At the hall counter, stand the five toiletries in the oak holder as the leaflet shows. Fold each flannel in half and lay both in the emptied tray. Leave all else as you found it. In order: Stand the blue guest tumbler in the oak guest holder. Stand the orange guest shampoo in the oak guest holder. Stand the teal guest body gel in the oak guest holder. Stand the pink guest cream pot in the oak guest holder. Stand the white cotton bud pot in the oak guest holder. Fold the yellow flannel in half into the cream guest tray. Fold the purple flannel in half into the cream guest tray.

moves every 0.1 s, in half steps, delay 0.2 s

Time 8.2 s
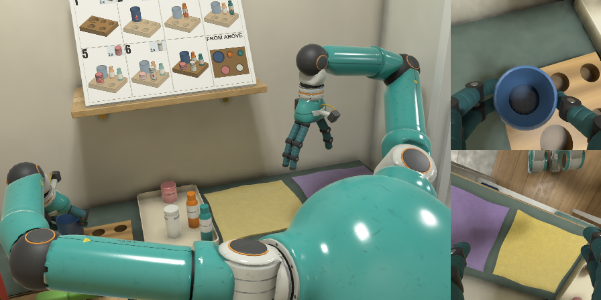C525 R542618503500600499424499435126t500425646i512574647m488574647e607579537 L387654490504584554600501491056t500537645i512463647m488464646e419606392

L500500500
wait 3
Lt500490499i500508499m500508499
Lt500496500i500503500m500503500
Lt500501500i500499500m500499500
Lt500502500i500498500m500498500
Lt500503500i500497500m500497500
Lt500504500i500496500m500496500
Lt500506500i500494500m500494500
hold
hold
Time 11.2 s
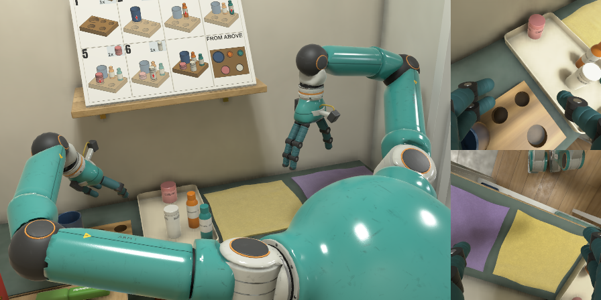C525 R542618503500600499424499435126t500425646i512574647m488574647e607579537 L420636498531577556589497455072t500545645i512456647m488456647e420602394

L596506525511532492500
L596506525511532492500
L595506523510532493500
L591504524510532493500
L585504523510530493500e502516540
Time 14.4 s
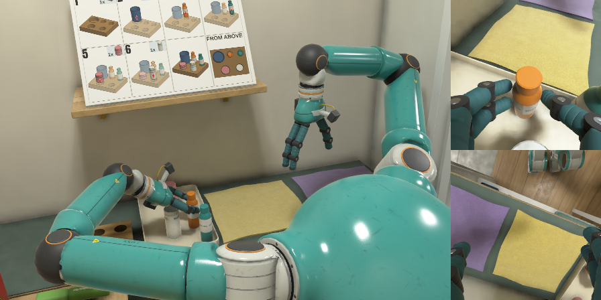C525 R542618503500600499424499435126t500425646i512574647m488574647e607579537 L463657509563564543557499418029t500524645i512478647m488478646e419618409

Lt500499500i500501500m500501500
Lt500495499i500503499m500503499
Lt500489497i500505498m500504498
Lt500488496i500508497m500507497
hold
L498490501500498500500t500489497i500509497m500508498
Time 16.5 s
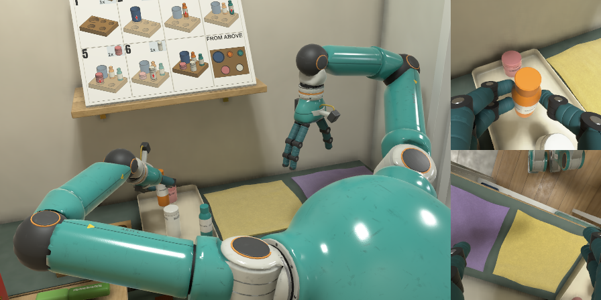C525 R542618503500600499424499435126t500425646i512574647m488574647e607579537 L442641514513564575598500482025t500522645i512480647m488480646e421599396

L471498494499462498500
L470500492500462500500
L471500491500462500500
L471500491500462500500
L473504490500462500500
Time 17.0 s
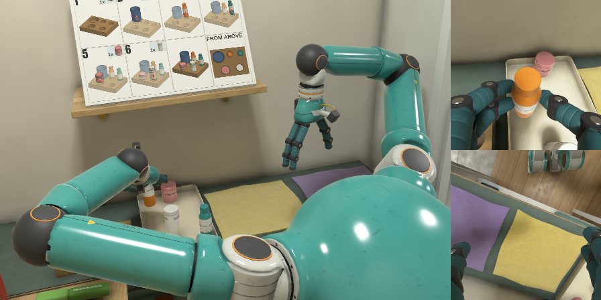C525 R542618503500600499424499435126t500425646i512574647m488574647e607579537 L434641512489564576599500514025t500522645i512480647m488480646e421597396

L472504488500462500500e503494518
L472504488500464500500
L475506489499464498500
L474510487497462500500
L472508485498462501500
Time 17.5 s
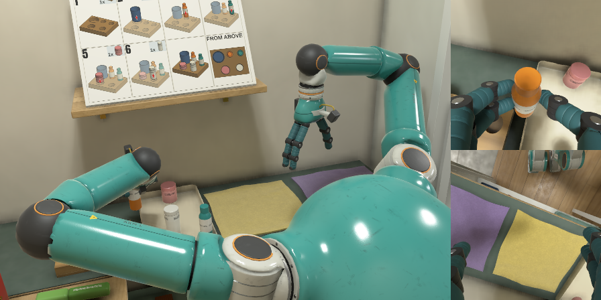C525 R542618503500600499424499435126t500425646i512574647m488574647e607579537 L425641509463564568588500548025t500522645i512480647m488480646e421597400

L471508486500462500500
L471510486500464500500
L471508486500464500500e506498530
L474508487500462500500e509494533
L474508487500462500500
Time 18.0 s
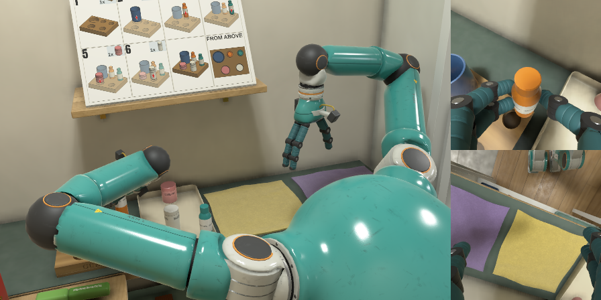C525 R542618503500600499424499435126t500425646i512574647m488574647e607579537 L417643505442564551566500575025t500522645i512480647m488480646e422598407

L471508486498462501500
L471508486498462501500
L472510488500464500500
L472510488499466498500
L474508487499466498500
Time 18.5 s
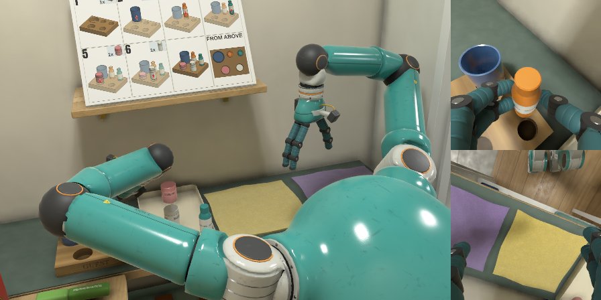C525 R542618503500600499424499435126t500425646i512574647m488574647e607579537 L409645500428564527535500594025t500522645i512480647m488480646e424598416

L481510491500474500500
L488514494500484500500
L493510497
hold
hold
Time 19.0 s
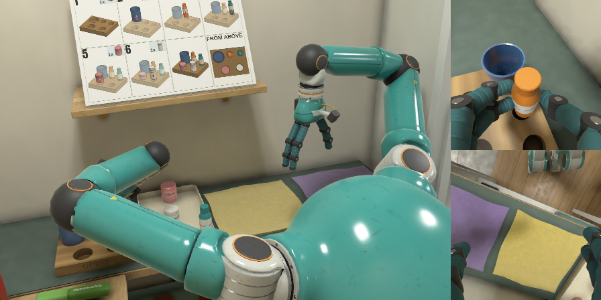C525 R542618503500600499424499435126t500425646i512574647m488574647e607579537 L403648497424565508510500600025t500522645i512480647m488480646e426600422

hold
L502504499
L503508498
L504510495
L502510496
L502510499
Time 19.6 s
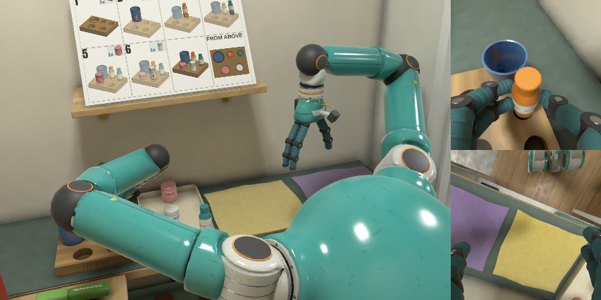C525 R542618503500600499424499435126t500425646i512574647m488574647e607579537 L403650497424565507509500600025t500522645i512480647m488480646e425601422

L500510500
L500510500
L500512500
L500512500
L500512500
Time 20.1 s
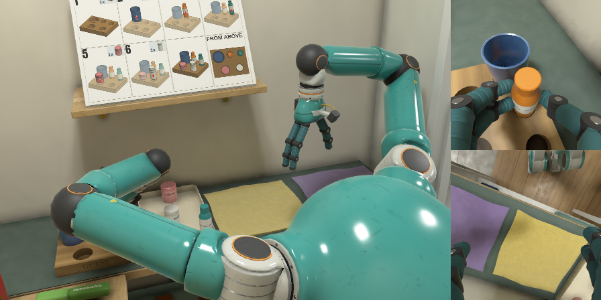C525 R542618503500600499424499435126t500425646i512574647m488574647e607579537 L403653496424564507509500600025t500522645i512480647m488480646e425602422

L501510502
L502510499
L502512499
L500500500500500500500
hold
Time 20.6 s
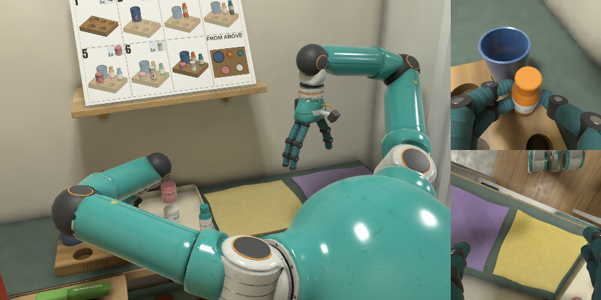C525 R542618503500600499424499435126t500425646i512574647m488574647e607579537 L403655496424564507509499600025t500522645i512480646m488480646e425603422

hold
hold
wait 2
L500500500t500491497i500507498m500507498
Lt500496499i500503499m500503499
L500498500t500501500i500499500m500499500
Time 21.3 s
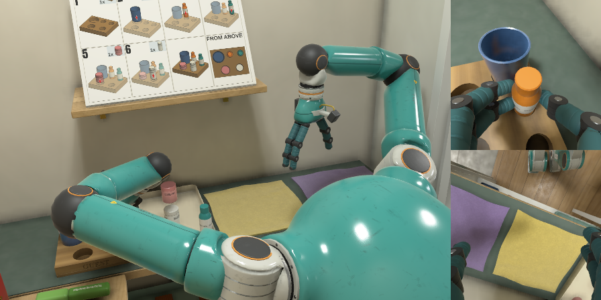C525 R542618503500600499424499435126t500425646i512574647m488574647e607579537 L403655496424564507509500600025t500522645i512480647m488480646e425603422

L500496500t500502500i500498500m500498500
L498486501t500503500i500497500m500497500
L498470501t500504500i500496500m500496500
L502442499t500507500i500493500m500492500
L509424499498502501500t500505500
L544440496498512501500
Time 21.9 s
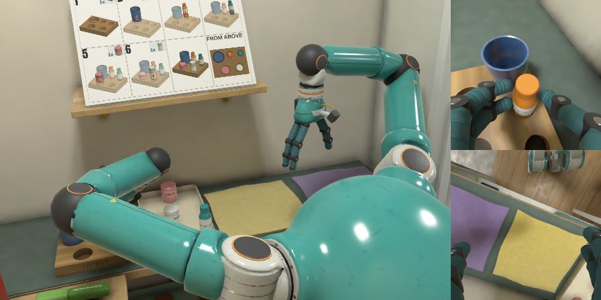C525 R542618503500600499424499435126t500425646i512574647m488574647e607579537 L403648496424564507509500600035t500528646i512475647m488475647e425600422

L583470493500522500500t500501500i500498500
L599490491500528500500
L602496492500528500500
L603498490500528500500e509484509
L605498492499530498500e512480514
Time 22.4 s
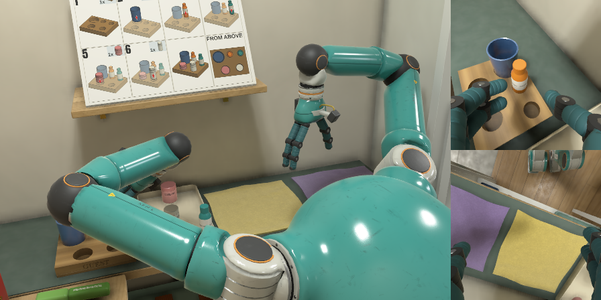C525 R542618503500600499424499435126t500425646i512574647m488574647e607579537 L421639495426564520526500596043t500531646i512471647m488470647e426596420

L605498492499530498500
L603498490500528500500
L602498492500528500500e526468530
L603498493499528498500e533458533
L599498491497528500500
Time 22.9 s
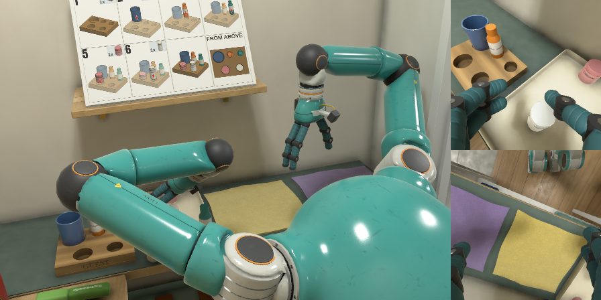C525 R542618503500600499424499435126t500425646i512574647m488574647e607579537 L450639493434564540552500586043t500531646i512470647m488470647e429592424

L590500492499526498500
L565500495499520498500
L540498498500512500500
L519500499
hold
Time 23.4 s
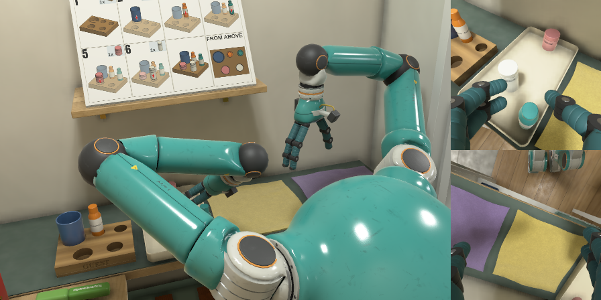C525 R542618503500600499424499435126t500425646i512574647m488574647e607579537 L474638492445564554570500571043t500531646i512470647m488470647e438585435

L500500500
hold
L500500500
L501510502e501496502
L501522502e505492504
L501538502e508500511
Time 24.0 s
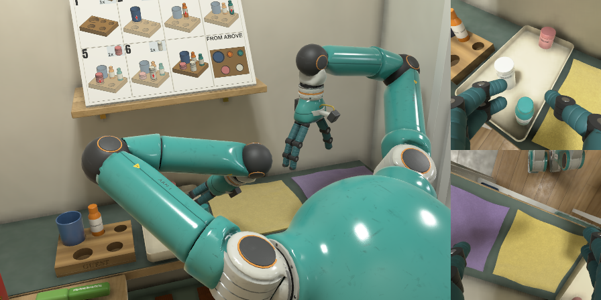C525 R542618503500600499424499435126t500425646i512574647m488574647e607579537 L475638492445564554570500571043t500531646i512470647m488470647e438585435

L501552502e503514518
L500560500499500498500
L502558499
L502544499
L500530500
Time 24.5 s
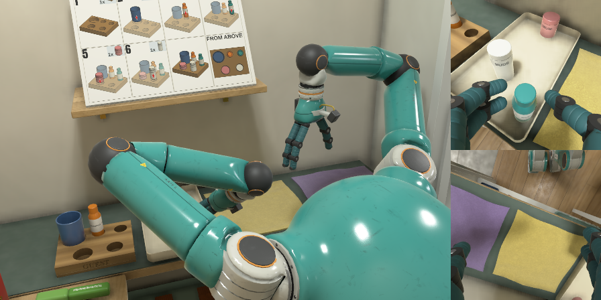C525 R542618503500600499424499435126t500425646i512574647m488574647e607579537 L475652492445564554570500571043t500531646i512470647m488470647e440590440

hold
L500504500
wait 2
Lt500495500i500505500m500504500
Lm500505500
Lt500495500i500505500m500505500
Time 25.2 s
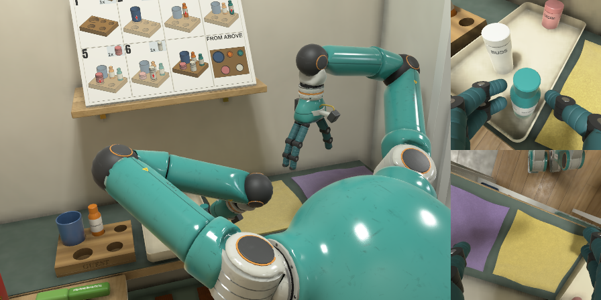C525 R542618503500600499424499435126t500425646i512574647m488574647e607579537 L475656492446564554570500571043t500531646i512470647m488470647e440592442

Lt500495500i500505500m500505500
Lt500495500i500505500m500505500
Lt500495500i500505500m500505500
Lt500495500i500505500m500501500
Lt500498500i500501500m500501500
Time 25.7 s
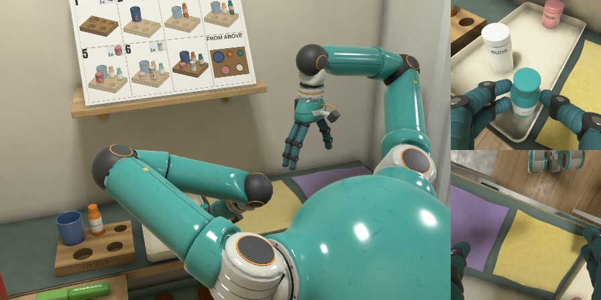C525 R542618503500600499424499435126t500425646i512574647m488574647e607579537 L475656492446564554570500571029t500523646i512477647m488477647e440592442

Lt500494498i500504499m500504499
Lt500491496i500507497m500508497
L499498498t500488496i500509497m500510497
L496488498t500489496
L490474497i500509497
L469460488500496500500t500489496
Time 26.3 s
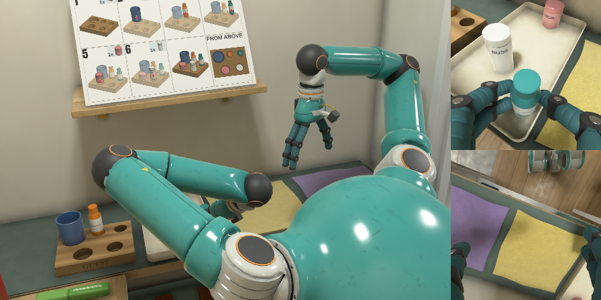C525 R542618503500600499424499435126t500425646i512574647m488574647e607579537 L475656492446565554570500571025t500521645i512480647m488478646e440592442

L445450478500490500500e469466432
L428446475500488500500e464468415
L421450478501488502500e465476409
L413464488501486502500
L407476504498482501500
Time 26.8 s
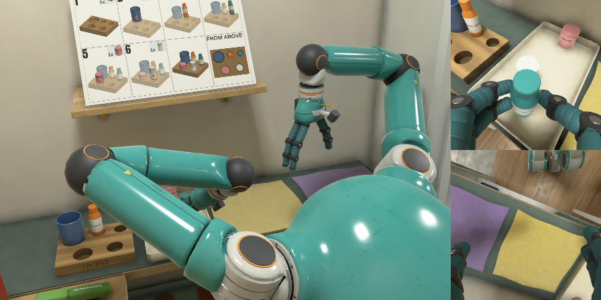C525 R542618503500600499424499435126t500425646i512574647m488574647e607579537 L459643487442565549564500576025t500521645i512480646m488478646e431585422

L405494521500482500500
L405508533500484500500
L409518538500484500500
L414520541501484502500e495516506
L420522542501484502500
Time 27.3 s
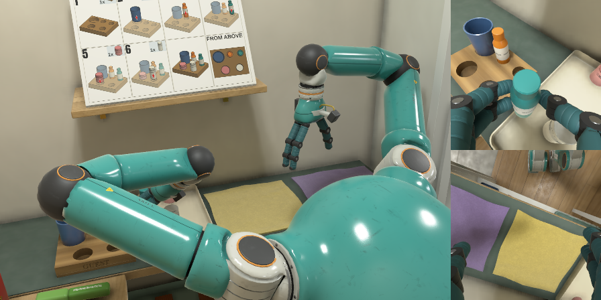C525 R542618503500600499424499435126t500425646i512574647m488574647e607579537 L434642492435565539551500586025t500521645i512480646m488478646e426589412

L427522539500486500500
L448522527500492500500
L473518514501496502500
L492510506
hold
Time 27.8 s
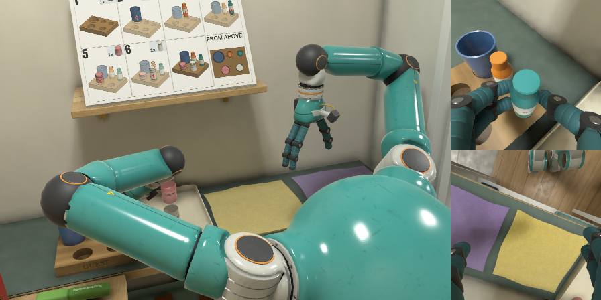C525 R542618503500600499424499435126t500425646i512574647m488574647e607579537 L417647500431565532542501591025t500521645i512480646m488478646e425594416

hold
hold
L502504499
L502508499
L503510500
L504510499
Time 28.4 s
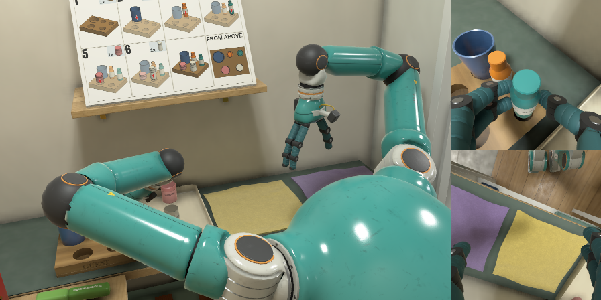C525 R542618503500600499424499435126t500425646i512574647m488574647e607579537 L417649500430564532542501591025t500521645i512480646m488478646e425594416

L502510499
L500510500
L500512500
L500512500
L500512500
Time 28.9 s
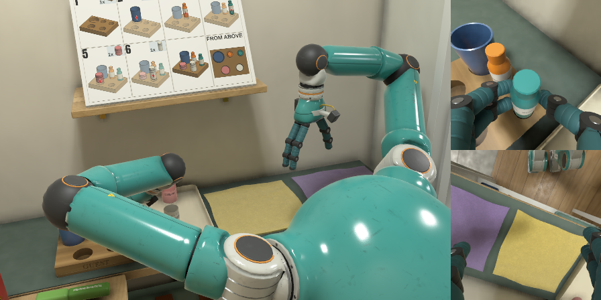C525 R542618503500600499424499435126t500425646i512574647m488574647e607579537 L417652500430564532542501591025t500521645i512480646m488478646e425596417

L500510500
L502510499
L502512499
L500512500
L500510500
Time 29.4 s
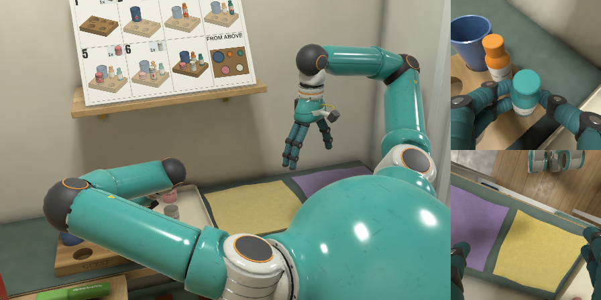C525 R542618503500600499424499435126t500425646i512574647m488574647e607579537 L417655500430564532542501591025t500521645i512480646m488478646e425597417

L500512500499500498500
L500514500
L500500500500500500500
L502498499
hold
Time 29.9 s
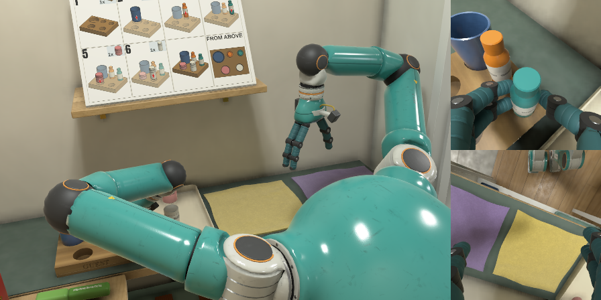C525 R542618503500600499424499435126t500425646i512574647m488574647e607579537 L417656500430564532542500591024t500521645i512480646m488478646e425598418

hold
hold
hold
L500500500499500498500t500494498i500505499m500505499
Lt500499500i500501500m500501500
L500498500t500501500i500499500m500499500
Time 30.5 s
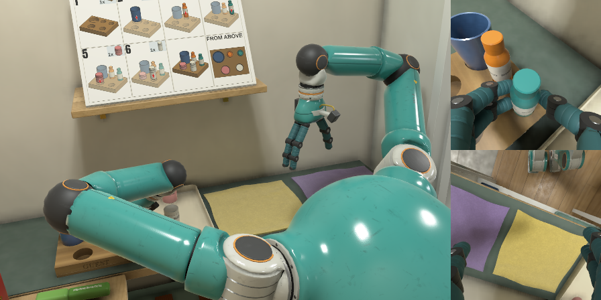C525 R542618503500600499424499435126t500425646i512574647m488574647e607579537 L417655500430564532542500591024t500521645i512480646m488478646e425598418

L500496500t500502500i500497500m500497500
L501488502t500503500i500496500m500496500
L506474501500502500500t500508500i500492500m500493500
L513448501498506497500t500514500i500486500m500487500
L522430504495510496500m500490500
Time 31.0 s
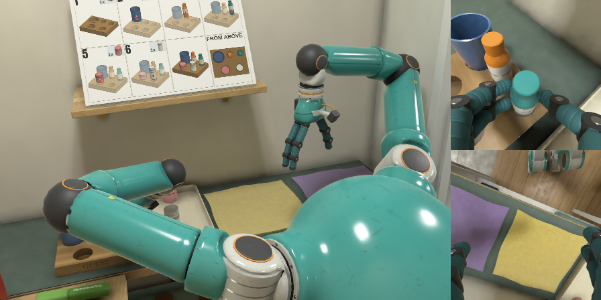C525 R542618503500600499424499435126t500425646i512574647m488574647e607579537 L417653500431565532542501591031t500524646i512476647m488475647e425596417

L535436512491518494500m500493500
L549454521489526491500
L555476532486530488500e511480512
L555496540486530488500t500501500e513488525
L550512546487528489500e511500534
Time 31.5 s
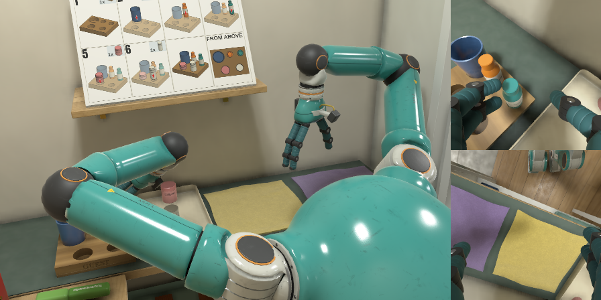C525 R542618503500600499424499435126t500425646i512574647m488574647e607579537 L425640503439570537554503584056t500537646i512464647m488464647e426590416

L547520552487530489500e513506540
L543526558486530488500
L537528562488530486500
L532530566489530488500
L527530569489530488500
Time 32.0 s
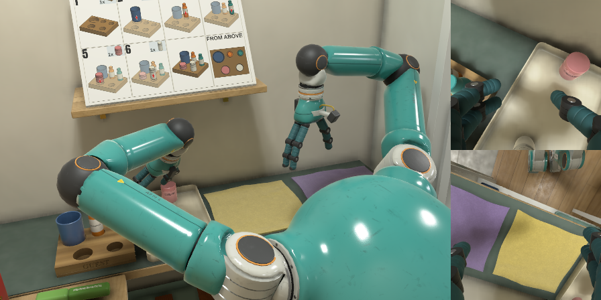C525 R542618503500600499424499435126t500425646i512574647m488574647e607579537 L439643516458581541576506565057t500538646i512463647m488464647e430590426

L518528573487530489500
L509524575487530489500
L498518570489528488500
L488508562490526490500
L481500543493520493500
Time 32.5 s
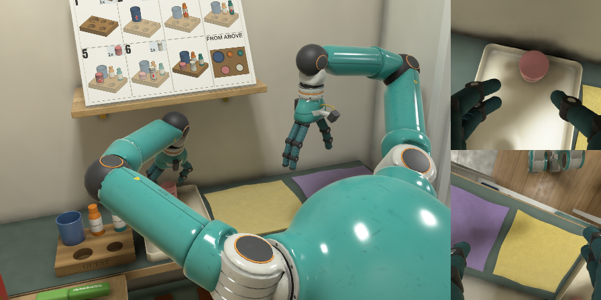C525 R542618503500600499424499435126t500425646i512574647m488574647e607579537 L446651536479590539591503541057t500538646i512463647m488464647e437598441

L483496524498512497500
L489496508500506500500
L496498501500502500500
hold
hold
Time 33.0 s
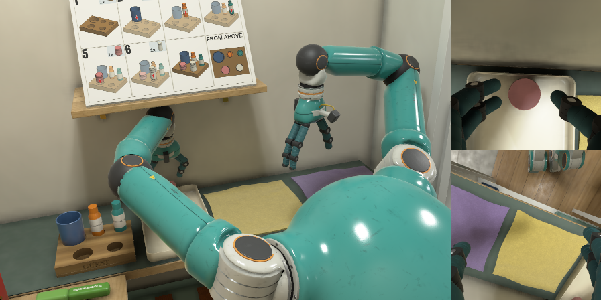C525 R542618503500600499424499435126t500425646i512574647m488574647e607579537 L443651545491593536597500525057t500538646i512463647m488464647e444602450

L498508501
L498520501
L500534500
L500542500
L500536500
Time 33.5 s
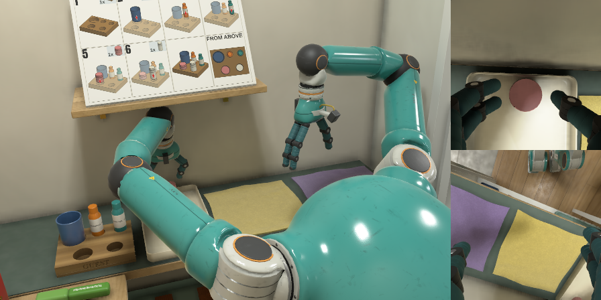C525 R542618503500600499424499435126t500425646i512574647m488574647e607579537 L443653546491593536597500526057t500538646i512463647m488464647e444603450

L502526499
L500512500
hold
L500500500
hold
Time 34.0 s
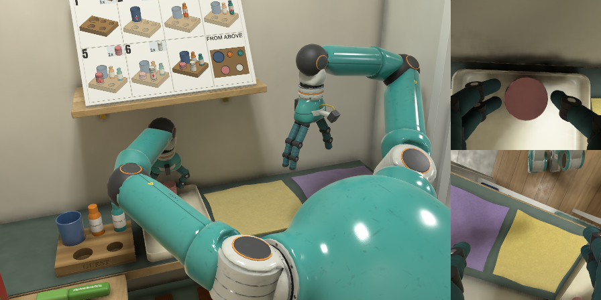C525 R542618503500600499424499435126t500425646i512574647m488574647e607579537 L443661546491593536597500526057t500538646i512463647m488464647e442607450

Lt500496500i500504500m500504500
Lt500495500i500505500m500505500
Lt500495500i500505500m500505500
Lt500495500i500505500m500505500
Lt500495500i500505500m500505500
Lt500495500i500505500m500505500
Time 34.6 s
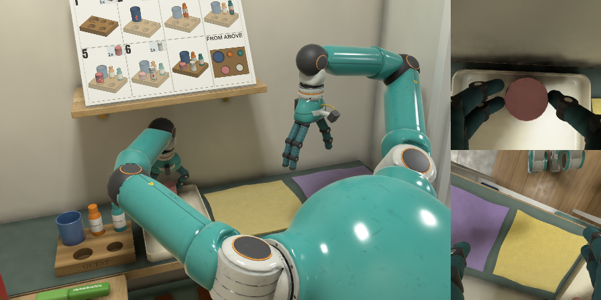C525 R542618503500600499424499435126t500425646i512574647m488574647e607579537 L443661545491593536597500526047t500533646i512468647m488469647e442607450

Lt500495500i500505500m500505500
Lt500500499i500506500m500501500
Lt500498499i500502499m500502499
Lt500493498i500504498m500505498
Lt500490498i500504498m500506498
Lt500489498i500506499m500507499
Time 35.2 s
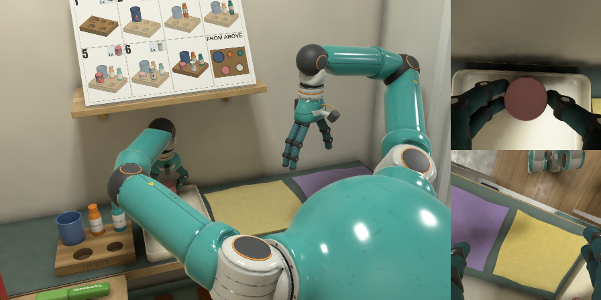C525 R542618503500600499424499435126t500425646i512574647m488574647e607579537 L443661545491593536597500526041t500531645i512473647m488472647e442607450

L500498500t500489498i500507499m500508499
L500486493t500489497i500508498m500509498
L497474482t500493499i500506499m500507499
L493468451t500493498
L489468419
